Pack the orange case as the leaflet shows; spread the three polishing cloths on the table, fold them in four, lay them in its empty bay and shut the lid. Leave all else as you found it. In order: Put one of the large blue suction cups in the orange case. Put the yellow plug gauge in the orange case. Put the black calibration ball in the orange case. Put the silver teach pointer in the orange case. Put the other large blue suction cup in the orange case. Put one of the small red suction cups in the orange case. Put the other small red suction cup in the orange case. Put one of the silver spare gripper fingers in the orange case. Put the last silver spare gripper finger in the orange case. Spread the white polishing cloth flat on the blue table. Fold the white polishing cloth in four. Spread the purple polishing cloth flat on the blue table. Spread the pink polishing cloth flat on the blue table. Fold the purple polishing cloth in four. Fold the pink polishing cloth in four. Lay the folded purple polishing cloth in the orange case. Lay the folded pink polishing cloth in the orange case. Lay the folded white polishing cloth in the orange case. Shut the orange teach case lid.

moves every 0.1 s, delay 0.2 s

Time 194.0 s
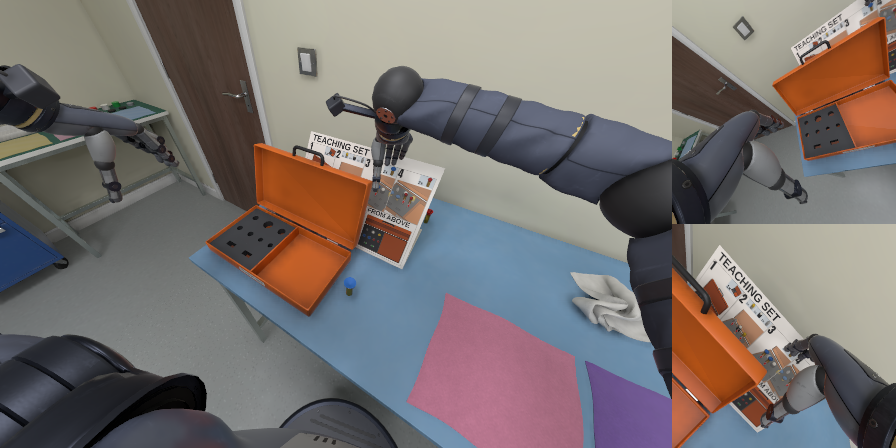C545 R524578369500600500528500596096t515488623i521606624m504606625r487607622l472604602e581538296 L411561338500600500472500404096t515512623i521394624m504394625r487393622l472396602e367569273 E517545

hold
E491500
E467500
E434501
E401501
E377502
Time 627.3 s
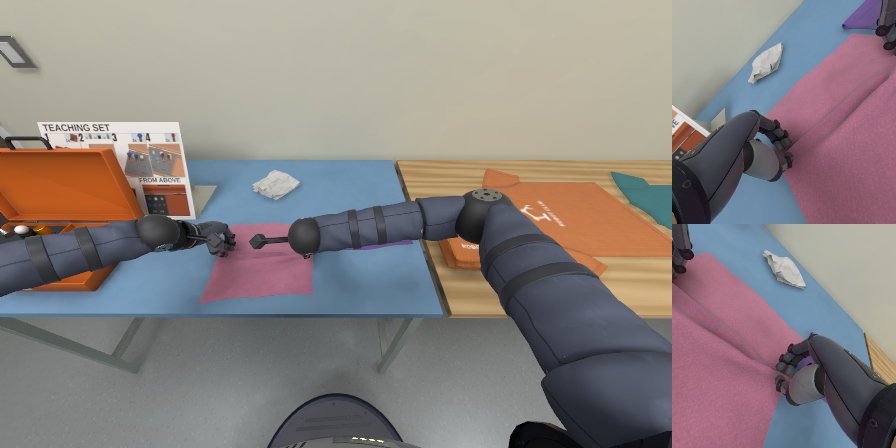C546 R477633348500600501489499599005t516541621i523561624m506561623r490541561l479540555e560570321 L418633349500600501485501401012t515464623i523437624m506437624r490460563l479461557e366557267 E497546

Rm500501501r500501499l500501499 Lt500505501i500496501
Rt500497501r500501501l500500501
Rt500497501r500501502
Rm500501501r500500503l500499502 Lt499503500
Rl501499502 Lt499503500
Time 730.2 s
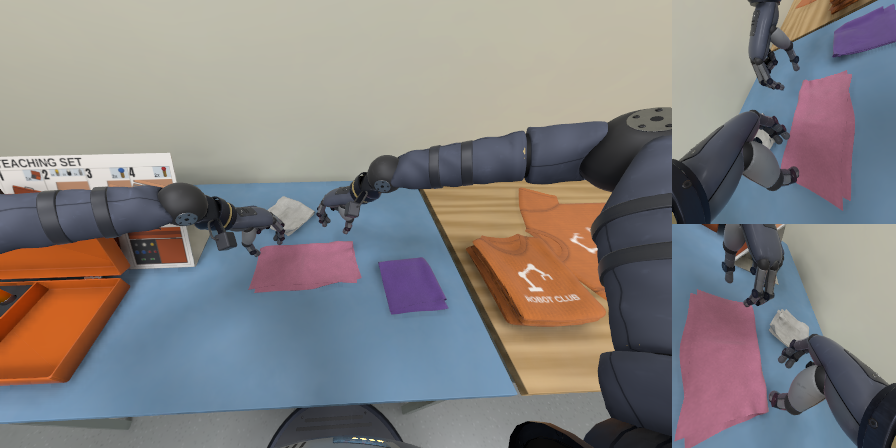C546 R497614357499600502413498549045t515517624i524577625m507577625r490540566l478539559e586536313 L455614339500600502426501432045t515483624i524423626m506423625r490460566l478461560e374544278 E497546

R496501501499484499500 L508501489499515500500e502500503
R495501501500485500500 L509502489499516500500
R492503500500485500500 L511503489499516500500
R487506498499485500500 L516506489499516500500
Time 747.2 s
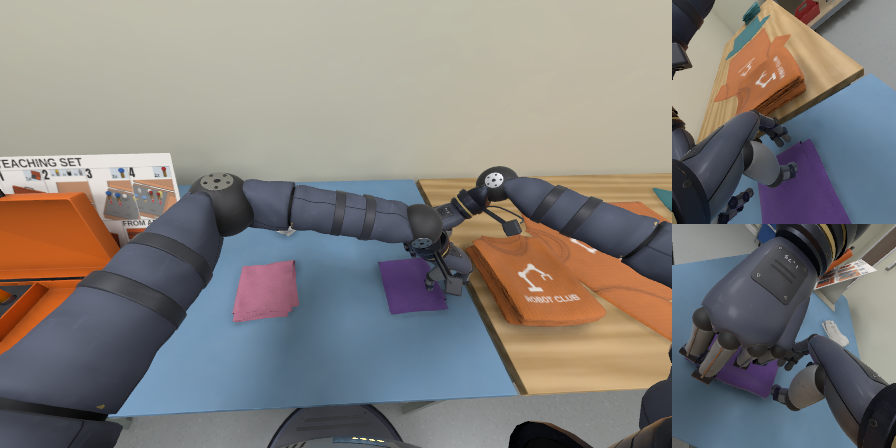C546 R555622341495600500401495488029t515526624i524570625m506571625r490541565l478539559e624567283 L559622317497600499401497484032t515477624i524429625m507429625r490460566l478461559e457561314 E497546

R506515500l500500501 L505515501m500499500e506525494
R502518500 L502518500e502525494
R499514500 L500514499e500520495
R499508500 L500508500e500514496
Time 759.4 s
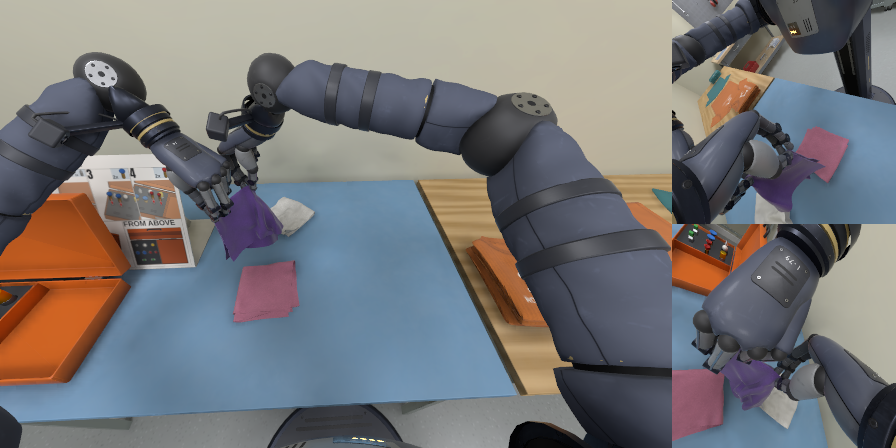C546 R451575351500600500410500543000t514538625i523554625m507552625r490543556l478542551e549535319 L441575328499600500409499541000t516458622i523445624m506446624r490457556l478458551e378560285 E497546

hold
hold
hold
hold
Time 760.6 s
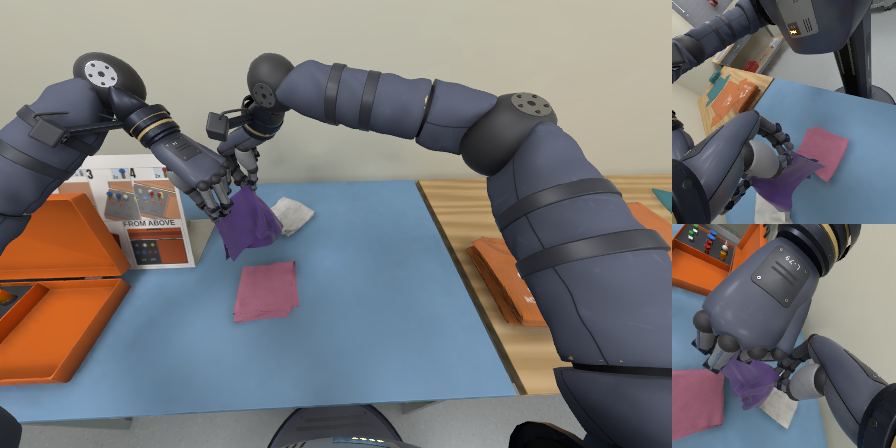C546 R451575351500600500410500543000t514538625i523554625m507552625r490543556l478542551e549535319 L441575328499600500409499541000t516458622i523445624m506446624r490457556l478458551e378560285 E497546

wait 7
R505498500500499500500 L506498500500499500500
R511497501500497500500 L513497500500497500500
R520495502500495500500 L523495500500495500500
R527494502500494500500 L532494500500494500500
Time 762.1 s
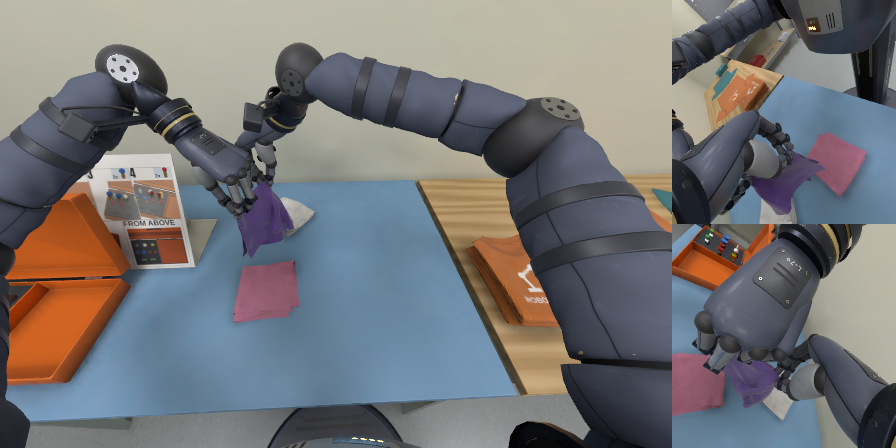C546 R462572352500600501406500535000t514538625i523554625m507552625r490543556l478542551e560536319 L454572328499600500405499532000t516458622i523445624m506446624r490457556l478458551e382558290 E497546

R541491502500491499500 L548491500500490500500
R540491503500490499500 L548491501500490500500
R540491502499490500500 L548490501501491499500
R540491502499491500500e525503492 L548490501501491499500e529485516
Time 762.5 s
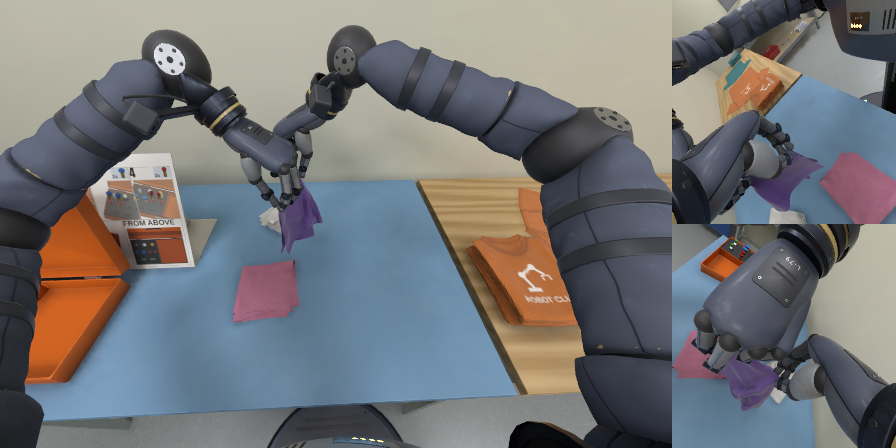C546 R479568353500600501402500522000t514538625i523554625m507552625r490543556l478542551e573538318 L474568329500600499402500519000t516458622i523445624m506446624r490457556l478458551e392554299 E497546

R541490502500491500500 L548491501500491500500e530484515
R540490502500491499500 L547491501500491500500e532484514
R535492501499492499500 L543492501501491499500e530484511
R529493501499493500500 L536493501501492499500
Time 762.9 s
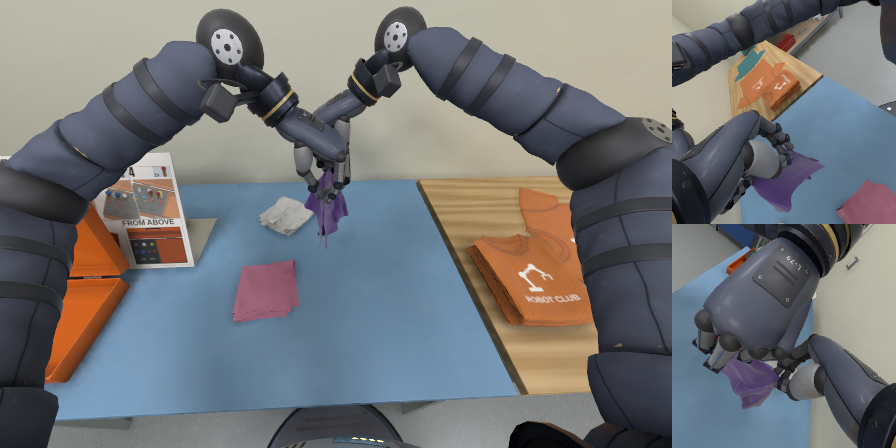C546 R496564354500600500400500508000t514538625i523554625m507552625r490543556l478542551e584540314 L495564329500600499400500505000t516458622i523445624m506446624r490457556l478458551e405548306 E497546

R521495501500495500500 L526495501500495499500
R515496501500496500500 L518496501500497500500
R508498500t502511496i499497499m499497498r500499502l500499501 L509498500501498500500
Rt501500499i500505500m499506500r500499504l501499503 L503499500
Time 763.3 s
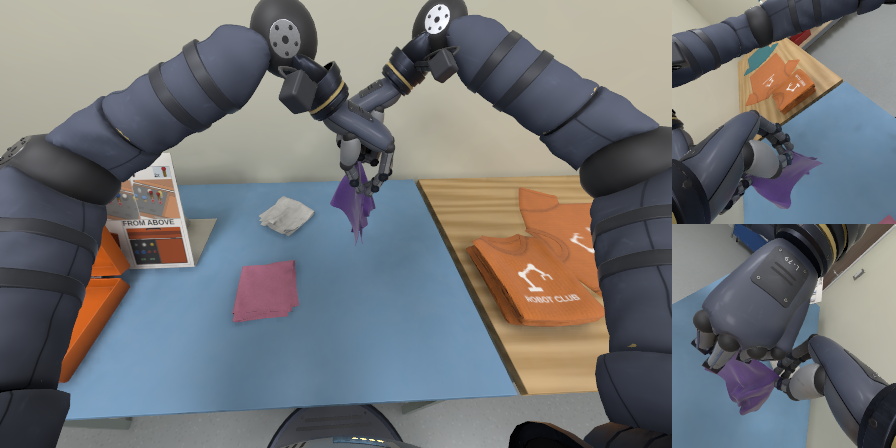C546 R509561355500600500400500498000t514538625i523554625m507552625r490543556l478542551e590541312 L511561330500600499400500495000t516458622i523445624m506446624r490457556l478458551e416543310 E497546

Rt501492500i500510500m499512500r500498508l501497506
Rt501489500i500510500m500513500r500499505l501498507
Rm500508500
Rt500496500i500503500r500500502
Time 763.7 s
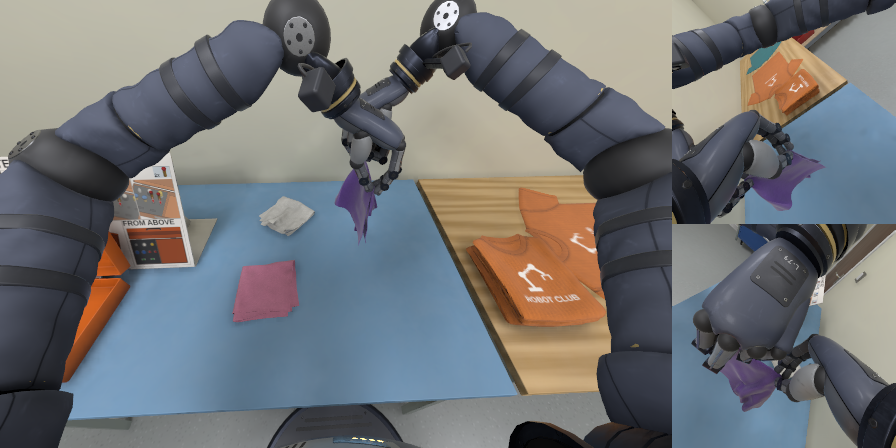C546 R512561355500600500400500496005t515538624i523558625m506557625r490542560l479540554e591542312 L513561330500600500400500493000t516458622i523445624m506446624r490457556l478458551e418542311 E497546

Rl500500501
Rt500497500i500503500m500503500r500500502l500500501
Rt500491500i500509500m500509500r500500502
hold
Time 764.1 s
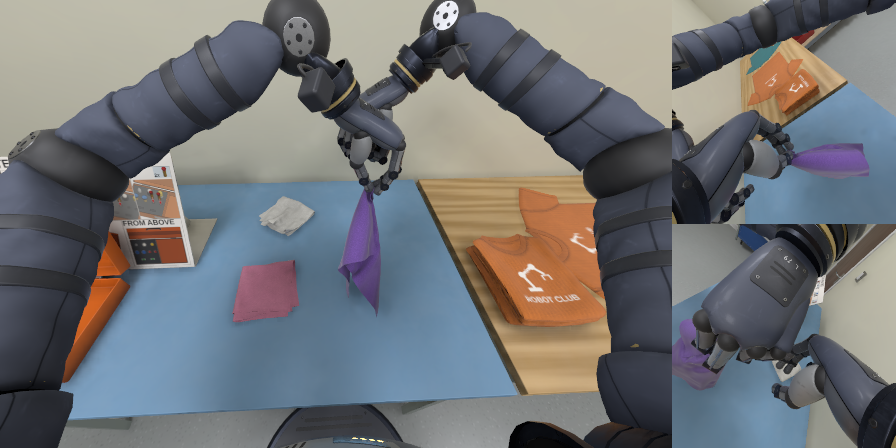C546 R511561355500600500400500496022t515528624i523565625m506565625r490541564l479539559e591541312 L513561330500600500400500493000t516458622i523445624m506446624r490457556l478458551e418542311 E497546

Rr500499501
hold
hold
hold
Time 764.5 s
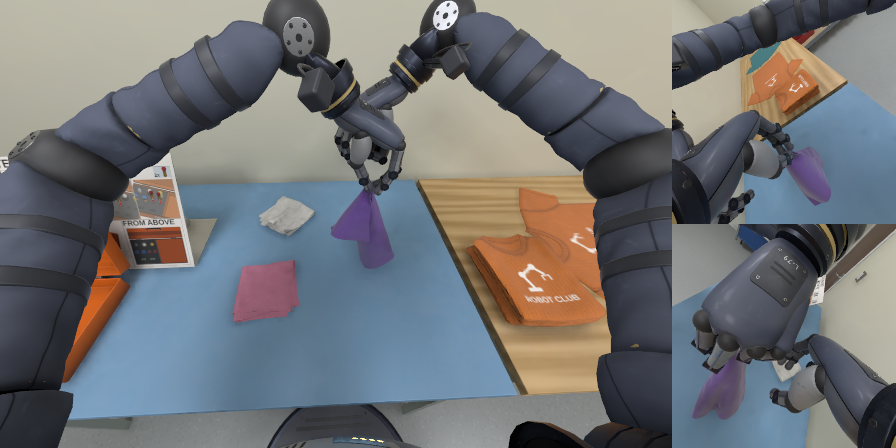C546 R511561355500600500400500496039t515520624i523574625m506574625r490541566l479539560e591541312 L513561330500600500400500493000t516458622i523445624m506446624r490457556l478458551e418542311 E497546

R502497502
R505493505
R509488509
R515485512499502500500t500498500i500502500m500502500
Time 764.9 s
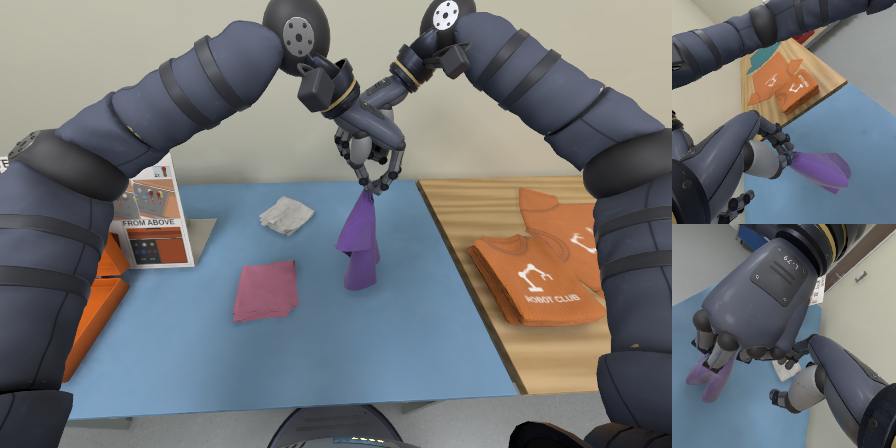C546 R512560355500600500400500496040t515520624i523574625m506574625r490540566l479539560e591541312 L513561330500600500400500493000t516458622i523445624m506446624r490457556l478458551e418542311 E497546

R524488512496505500500
R532494511494507500500t500497500i500503500m500503500 L500499500
R537500510493509501500 L500496500499499500500
R538504509492510501500t500497500i500503500m500503500e515502492 L500492501499498500500
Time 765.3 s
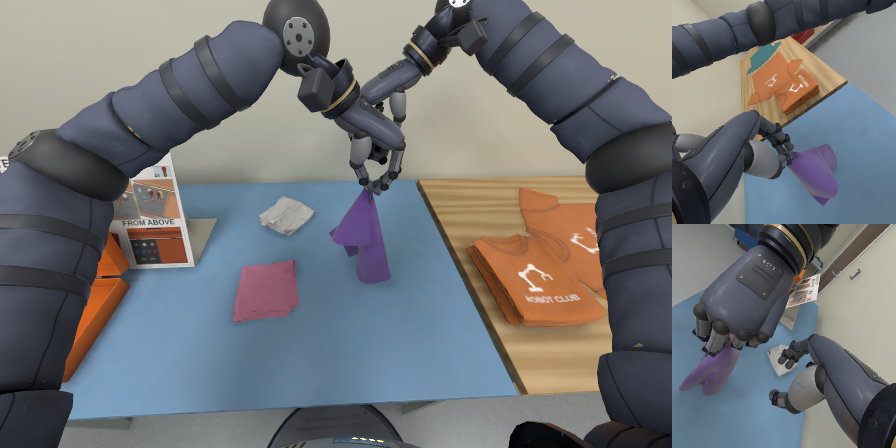C546 R518555359500600497400500499042t515518624i523576625m506576625r490540566l479539560e591539311 L513561330500600500400500493000t516458622i523445624m506446624r490457556l478458551e418542311 E497546

R538505507491510501500e515502491 L500492502498495499500
R537505506491510501500t500497500i500502500m500502500e513503493 L500493503498492499500
R535508506491512502500e514506493 L499494505497489498500
R533510505490512502500i500502500m500502500e514507491 L499494506496487498500
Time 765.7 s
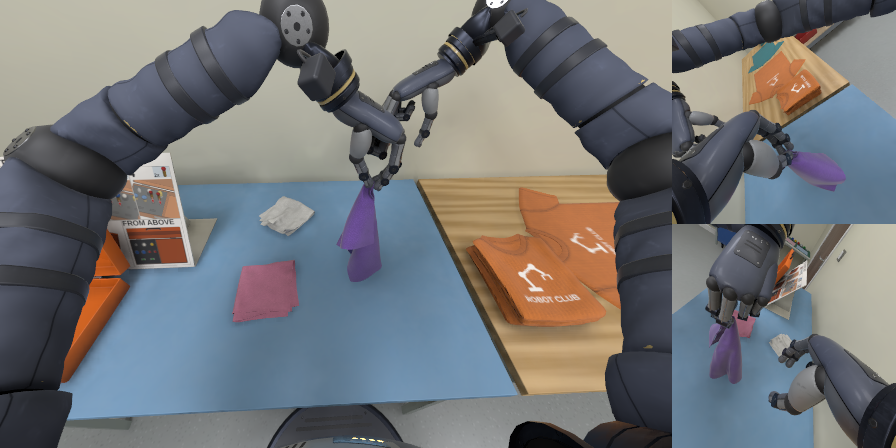C546 R534556363497599486401499513048t515516624i523579625m506579625r490540566l479539560e597540308 L513558330500600498401500489000t516458622i523445624m506446624r490457556l478458551e418540311 E497546

R529510503490512503500 L499495506495487498500
R523510502491513504500t501499500 L499495506496487498500
R518512501492513505500 L499495506496486499500
R514512500492513506500t500499500i500501500 L499495506496486499500
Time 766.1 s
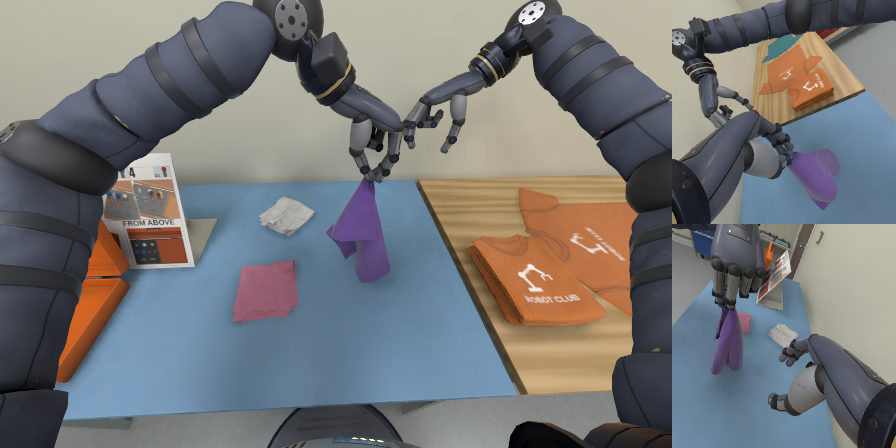C546 R548560365490596473405498530052t514514624i523580625m506581625r490540566l479539560e602544305 L513556332504600493404502472000t516458622i523445624m506446624r490457556l478458551e417539310 E497546

R513513499492513506500t500499500 L499495506496487498500
R513513499492513506500t500499500m500501500 L499495506496487498500
R512513498492512506500t500499500 L499496506496487498500
R512512498492512506500t500499500i500501500 L499496506496487497500
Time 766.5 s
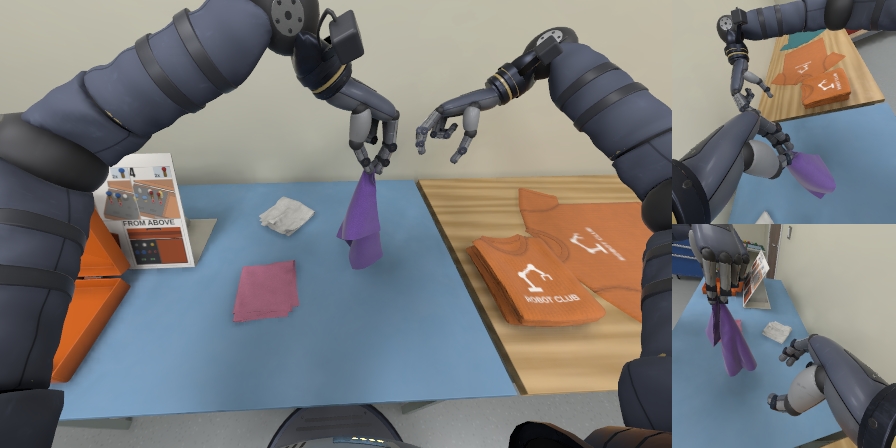C546 R554565365476591465413496549053t515513624i524581625m506581625r490540566l479539560e609549301 L513554335508599488412502453000t516458622i523445624m506446624r490457556l478458551e416536309 E497546

R512512498492513506500 L499497506496487496500
R512513499492513505500t500499500m500501500 L499497506497487496500
R512513498492513505500 L499498506497487496500e494495496
R512513498492513506500t500499500 L499499506497487495500
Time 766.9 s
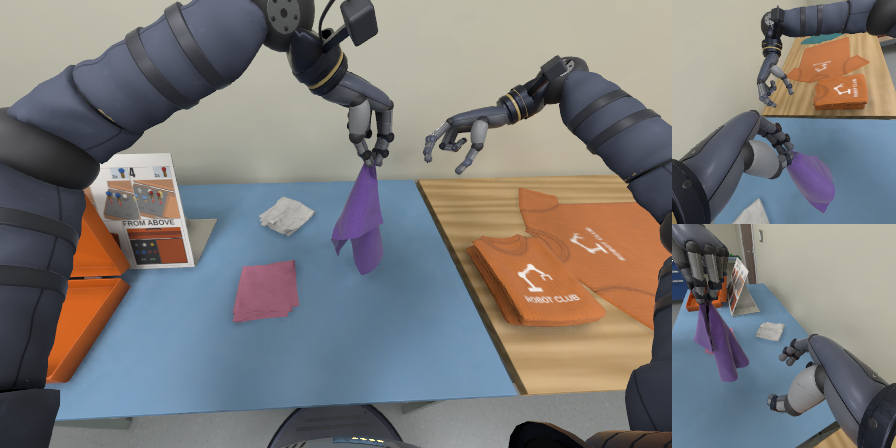C546 R559570364461583460424495565055t515512624i524582625m506582625r490540566l479539560e615554295 L513553338515598484422502437000t516458622i523445624m506446624r490457556l478458551e415535308 E497546

R511512498493511506500 L499499506498487494500
R509509499494509505500e510502488 L499499506498487494500
R506507499495507503500 L499500506498487494500
R505505499497505502500 L499500506498487494500
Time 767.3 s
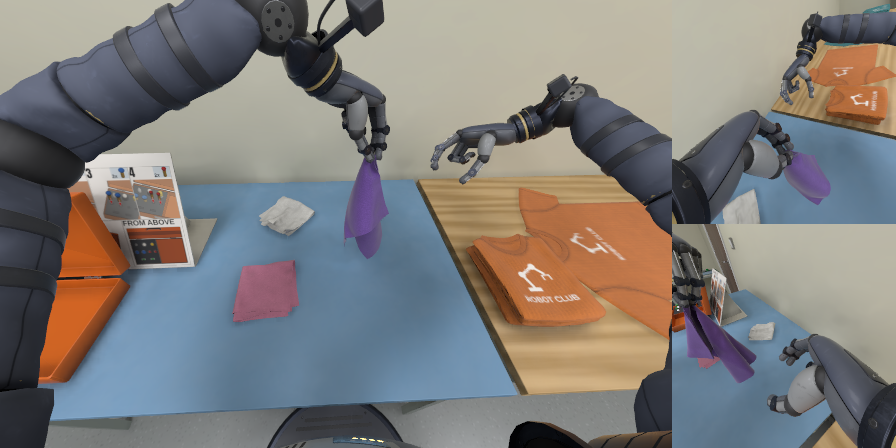C546 R563575363447575460437498578056t515511624i524582625m506583625r490540566l479539560e620557289 L513552340525595484436504423000t516458622i523445624m506446624r490457556l478458551e412534307 E497546

L499500506498487494500
L499499506498487494500
R500499500500500500500 L499499506498488494500
L499500506498488494500
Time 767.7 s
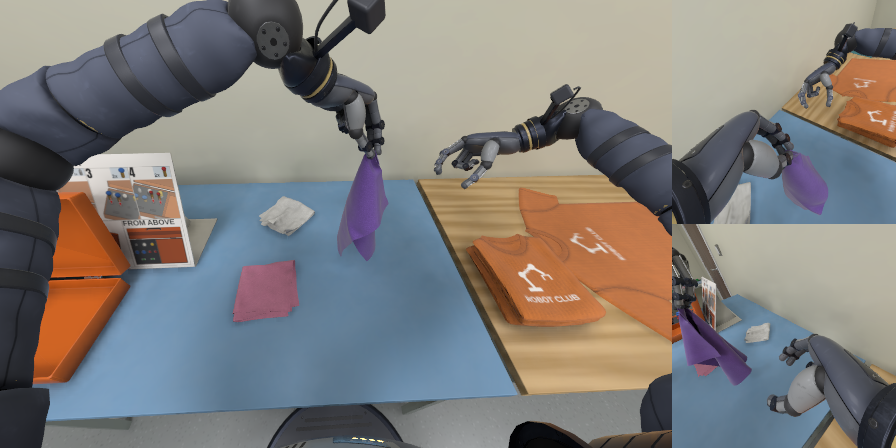C546 R565577363442571460443500582057t515511624i524582625m506583625r490540566l479539560e622558286 L513552343536592487453506412000t516458622i523445624m506446624r490457556l478458551e409534306 E497546

L500500506497487494500
R500500500 L500500505497487494500e499495498
L500500505498487494500
L499500505498487494500
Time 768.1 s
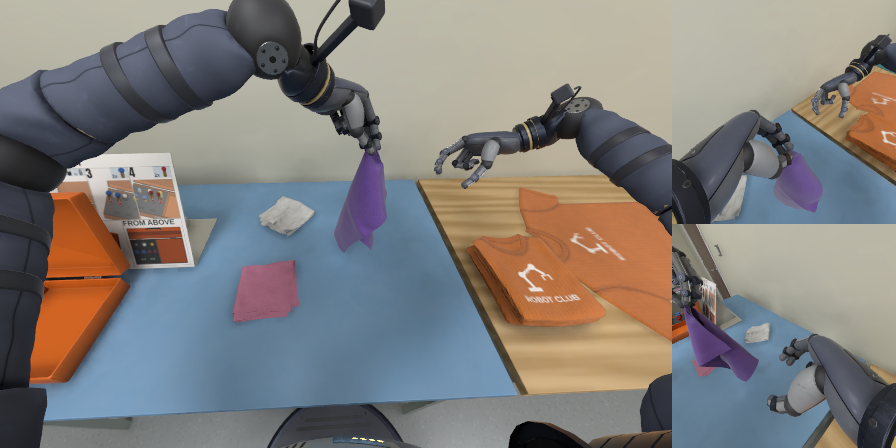C546 R565577363442571460443500582057t515511624i524582625m506583625r490540566l479539560e622558286 L513551346547588492471507405000t516458622i523445624m506446624r490457556l478458551e408534305 E497546

L499500506498487495500
L500499506498488495500
L501499505498488494500
L500500505498487494500
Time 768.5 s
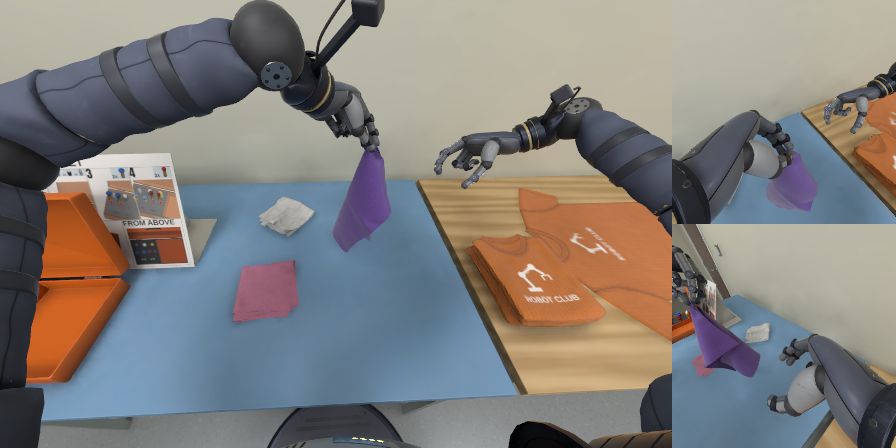C546 R565577363442571460443500582057t515511624i524582625m506583625r490540566l479539560e622558286 L513551349555584499490505401000t516458622i523445624m506446624r490457556l478458551e408533305 E497546

L499500505498488495500
L500500504498491496500
L500500503499493497500
L500500502499495498500
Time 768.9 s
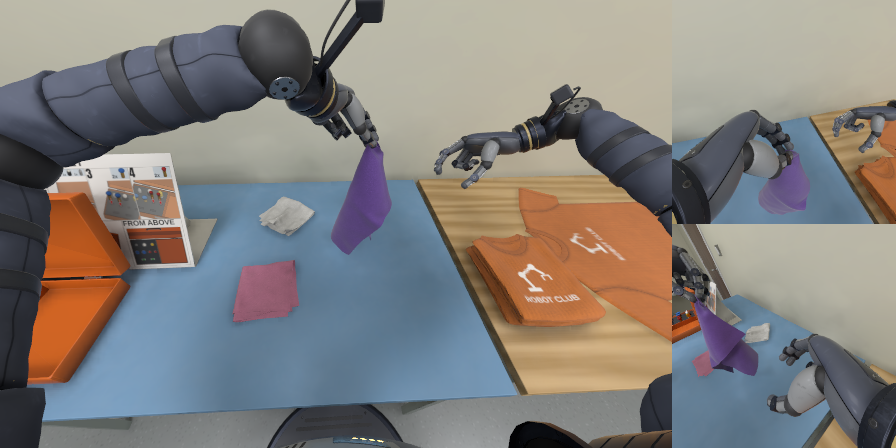C546 R565577363442571460443500582057t515511624i524582625m506583625r490540566l479539560e622558286 L514551351561579507508502400000t516458622i523445624m506446624r490457556l478458551e409532305 E497546

hold
hold
hold
hold
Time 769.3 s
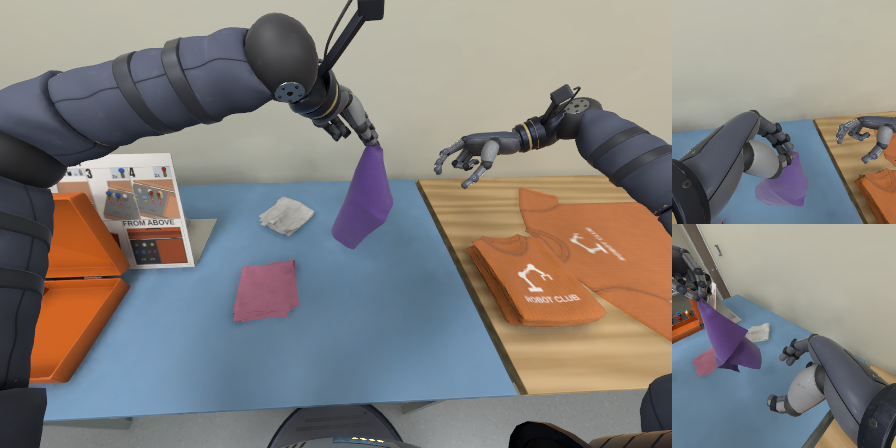C546 R565577363442571460443500582057t515511624i524582625m506583625r490540566l479539560e622558286 L514551352563577510516500401000t516458622i523445624m506446624r490457556l478458551e410532305 E497546

hold
hold
hold
hold
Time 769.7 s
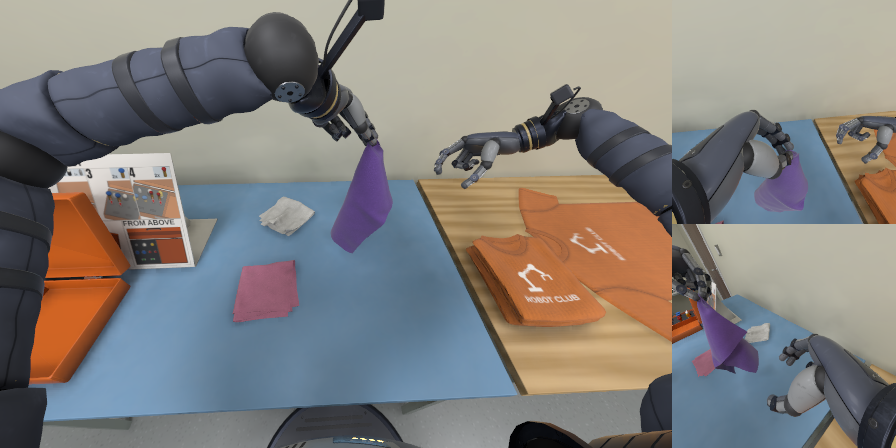C546 R565577363442571460443500582057t515511624i524582625m506583625r490540566l479539560e622558286 L514551352563577510516500401000t516458622i523445624m506446624r490457556l478458551e410532305 E497546

hold
hold
hold
hold
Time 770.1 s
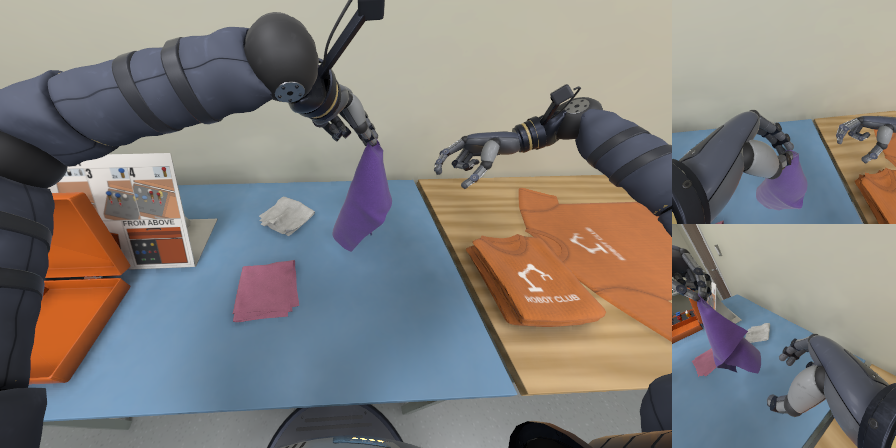C546 R565577363442571460443500582057t515511624i524582625m506583625r490540566l479539560e622558286 L514551352563577510516500401000t516458622i523445624m506446624r490457556l478458551e410532305 E497546

hold
hold
hold
hold
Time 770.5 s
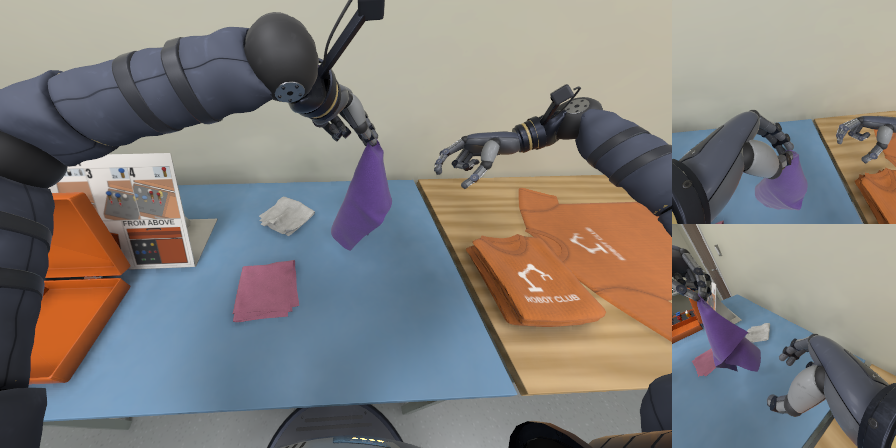C546 R565577363442571460443500582057t515511624i524582625m506583625r490540566l479539560e622558286 L514551352563577510516500401000t516458622i523445624m506446624r490457556l478458551e410532305 E497546

hold
hold
hold
hold
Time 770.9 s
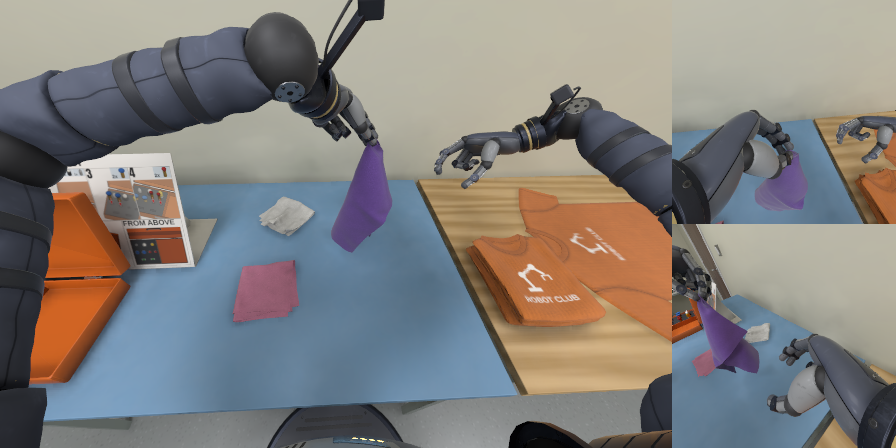C546 R565577363442571460443500582057t515511624i524582625m506583625r490540566l479539560e622558286 L514551352563577510516500401000t516458622i523445624m506446624r490457556l478458551e410532305 E497546

hold
hold
hold
hold
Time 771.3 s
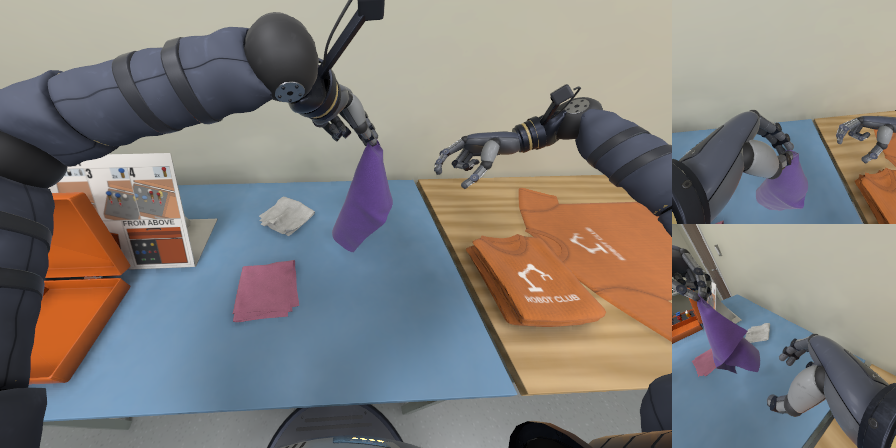C546 R565577363442571460443500582057t515511624i524582625m506583625r490540566l479539560e622558286 L514551352563577510516500401000t516458622i523445624m506446624r490457556l478458551e410532305 E497546

hold
hold
hold
hold
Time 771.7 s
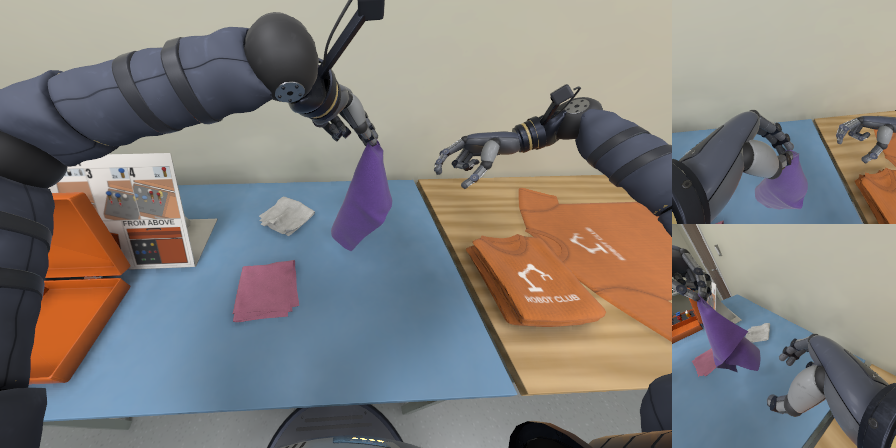C546 R565577363442571460443500582057t515511624i524582625m506583625r490540566l479539560e622558286 L514551352563577510516500401000t516458622i523445624m506446624r490457556l478458551e410532305 E497546

hold
hold
hold
hold
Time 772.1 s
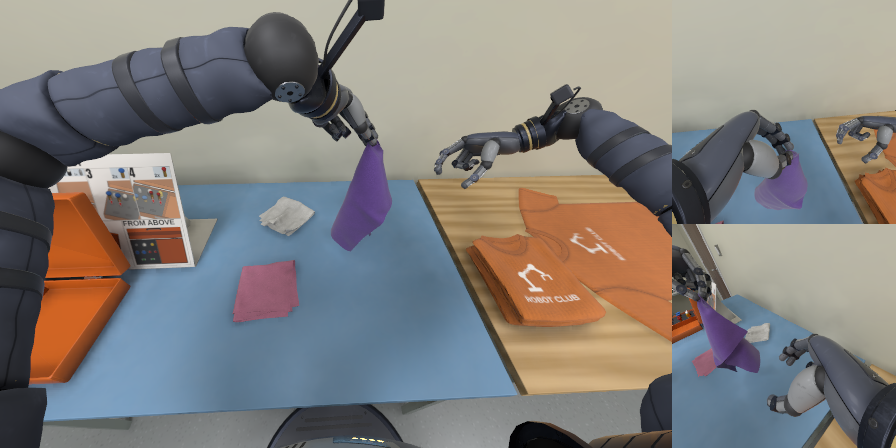C546 R565577363442571460443500582057t515511624i524582625m506583625r490540566l479539560e622558286 L514551352563577510516500401000t516458622i523445624m506446624r490457556l478458551e410532305 E497546

hold
hold
hold
hold
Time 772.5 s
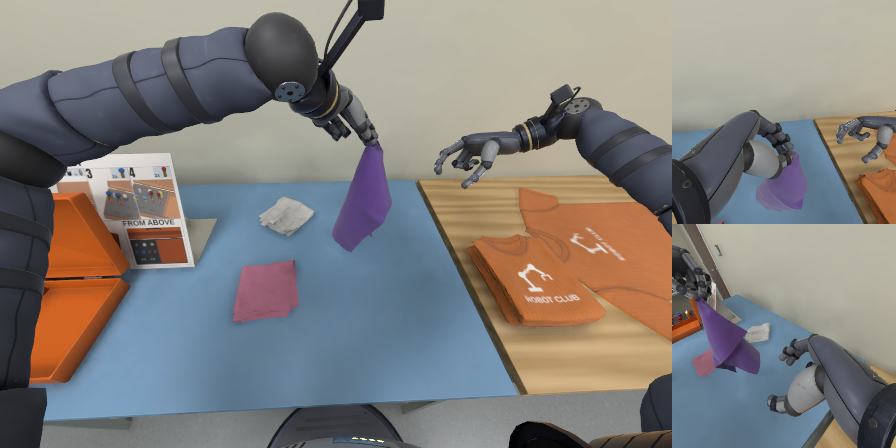C546 R565577363442571460443500582057t515511624i524582625m506583625r490540566l479539560e622558286 L514551352563577510516500401000t516458622i523445624m506446624r490457556l478458551e410532305 E497546

hold
hold
hold
hold
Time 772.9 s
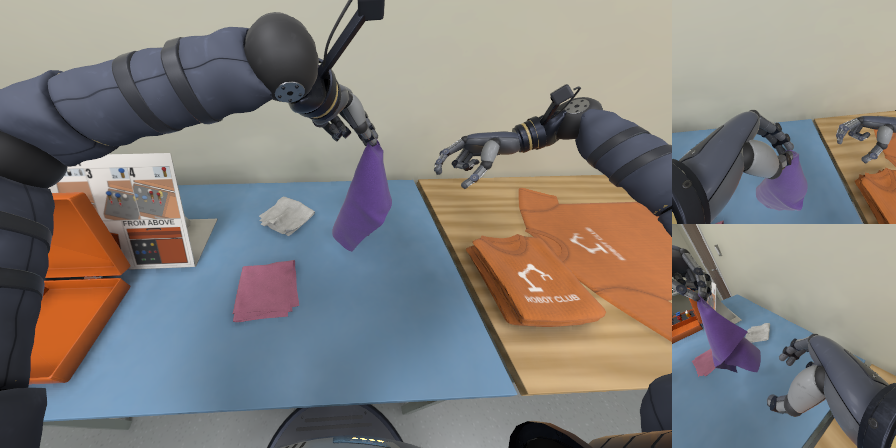C546 R565577363442571460443500582057t515511624i524582625m506583625r490540566l479539560e622558286 L514551352563577510516500401000t516458622i523445624m506446624r490457556l478458551e410532305 E497546

hold
hold
hold
hold
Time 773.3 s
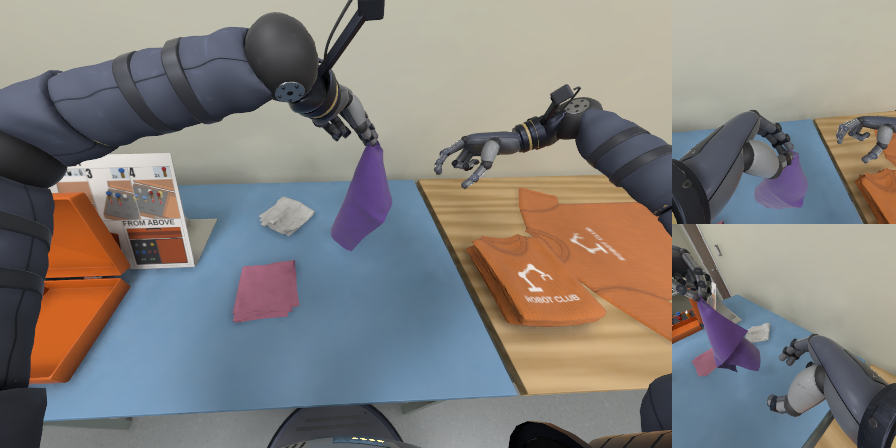C546 R565577363442571460443500582057t515511624i524582625m506583625r490540566l479539560e622558286 L514551352563577510516500401000t516458622i523445624m506446624r490457556l478458551e410532305 E497546

hold
hold
hold
hold
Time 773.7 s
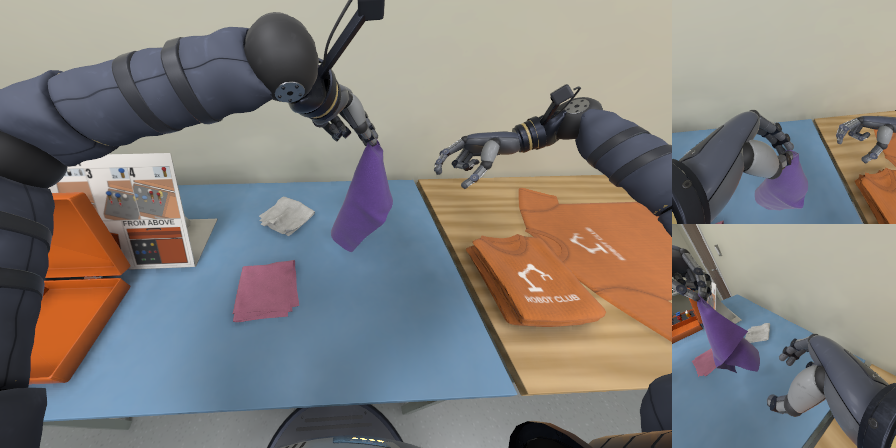C546 R565577363442571460443500582057t515511624i524582625m506583625r490540566l479539560e622558286 L514551352563577510516500401000t516458622i523445624m506446624r490457556l478458551e410532305 E497546

hold
hold
R498499499 L500500499500501499500
R497498499 L500500498500503500500
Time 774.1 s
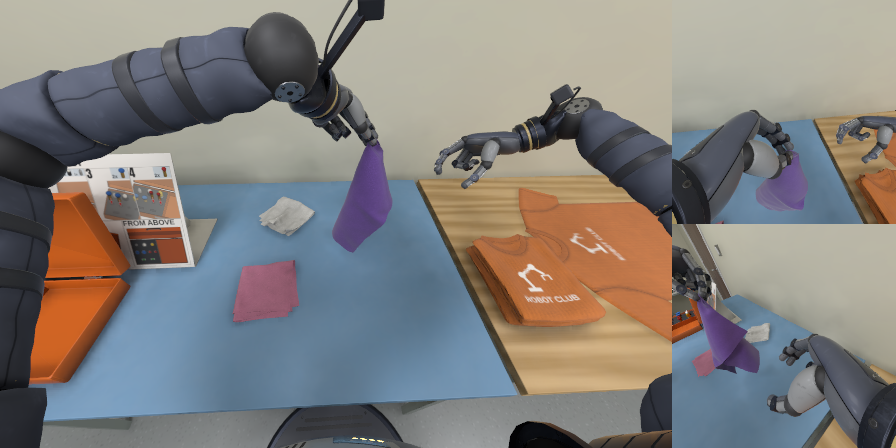C546 R565577363442571460443500582057t515511624i524582625m506583625r490540566l479539560e622558286 L514551352563577510516500401000t516458622i523445624m506446624r490457556l478458551e410532305 E497546

R496498498500499500500 L499500498500506500500
R495498498 L499499497501509500500e493502497
R493497498499499501500 L498499496501511500500
R492496498499498501500 L498498495500513501500
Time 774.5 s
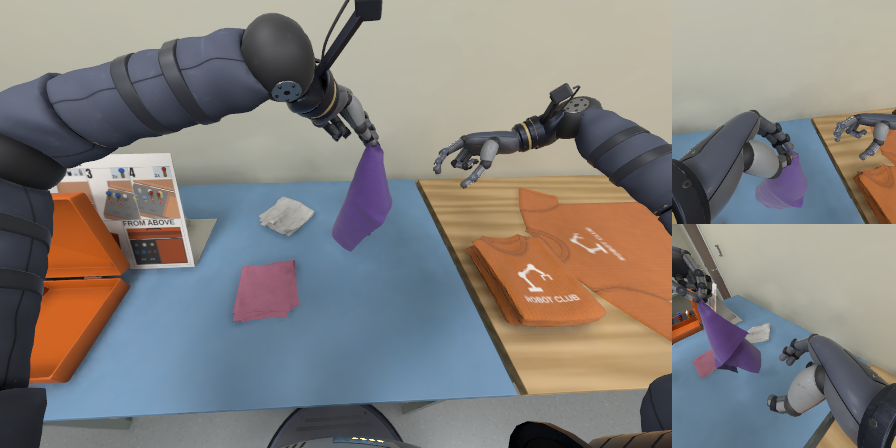C546 R564577362442571460443500582057t515511624i524582625m506583625r490540566l479539560e622558286 L514551352564577507511500401000t516458622i523445624m506446624r490457556l478458551e409533305 E497546

R491495497499498501500 L498499495500514501500
R491495497499498501500 L498499496500514500500
R490495497499498501500 L498500496500514500500
R488494496499498501500t500501500i500499500m500499500 L499499495501514500500
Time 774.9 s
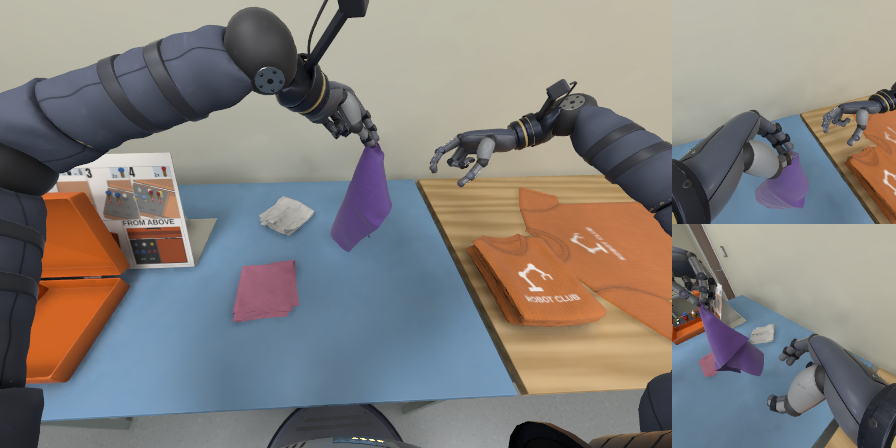C546 R561575361442570457441500581057t515511624i524582625m506583625r490540566l479539560e621557287 L513550349563577496493501400000t516458622i523445624m506446624r490457556l478458551e406535304 E497546

R487493496499497501500 L499500495500513501500
R487493496499497502500 L499499495500513501500
R488494496499497502500 L499499495500514501500
R488495495499497501500t500501500 L499499495501514500500
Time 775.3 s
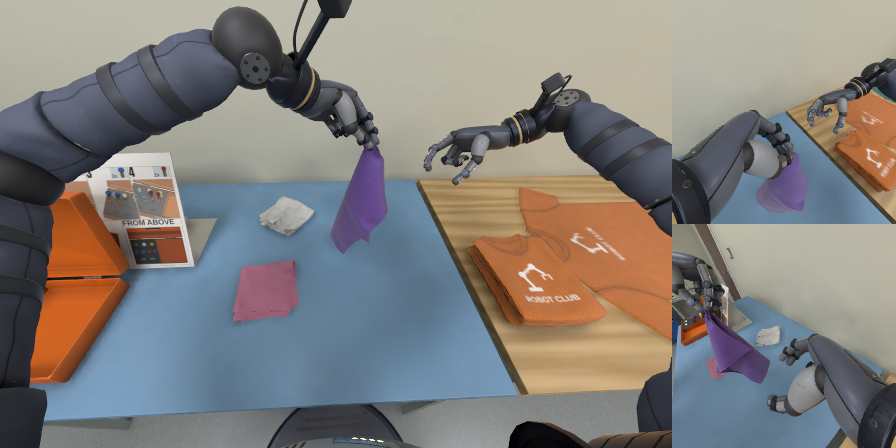C546 R556572360443568454438501579056t515511624i524582625m506582625r490540566l479539560e620557289 L512550347561578484473501404000t516458622i523445624m506446624r490457556l478458551e404539304 E497546

R487494495499498501500 L499500495500514500500
R487493496499498501500t500501500 L499499495500514501500
R487493496499497501500 L499499495500513501500e504505503
R488494496499497502500t500501500 L499499495501513501500e505503503
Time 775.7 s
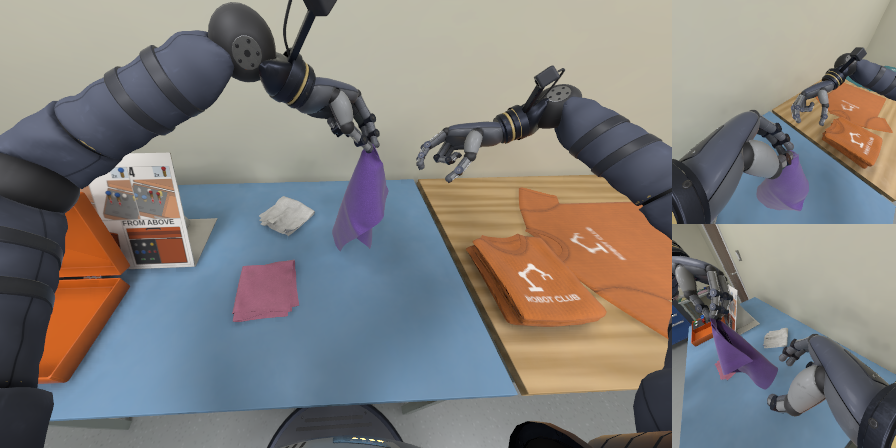C546 R551570358443566451435500576055t515512624i524581625m506582625r490540566l479539560e619557290 L512550344555578472454501411000t516458622i523445624m506446624r490457556l478458551e405543306 E497546

R488494496499497502500m500499500 L500500495501514501500e507505504
R488494496499498501500 L500500495500514501500
R489494496499498501500 L500499495500513500500
R490495496499498501500 L499499495500513500500
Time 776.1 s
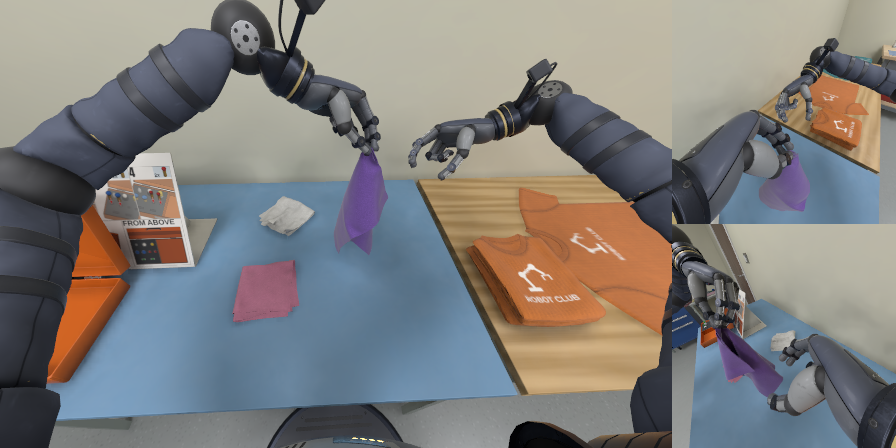C546 R546567356444564448432500573054t515513624i524581625m506582625r490540566l479539560e618557292 L511550342548580463437501422000t516458622i523445624m506446624r490457556l478458551e407545307 E497546

R491495497499498501500i500499500 L499499495500514501500
R491495497499498501500 L499500495500514501500
R493497498 L500499495500512501500
R495498498500499501500 L500499496500510501500
